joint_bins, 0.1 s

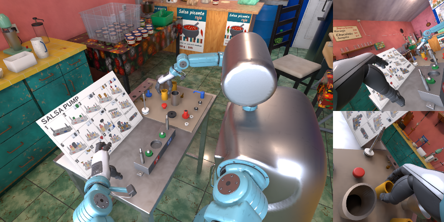R joints 87 78 -78 99 85 -50 3, 545 -409 56, 0 0 -100, 95 32 0, 33, tips 15 24 124, 21 71 125, 4 73 125. L joints 62 78 -51 120 127 -28 -25, 488 193 176, 15 -62 -77, -64 53 -56, 96, tips 15 12 123, 21 -106 124, 4 -106 125. Torso joints 226. Base. Camera 153 509 730, 30 -71 -63, -93 -36 -3

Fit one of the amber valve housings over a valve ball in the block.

129 128 129 128 128 127 128 47 128 128 128 128 128 128 128 128 128 128 128 128 128 128 128 128 255 128 128 128 128 128 128 128 128 128 128 128 128 128
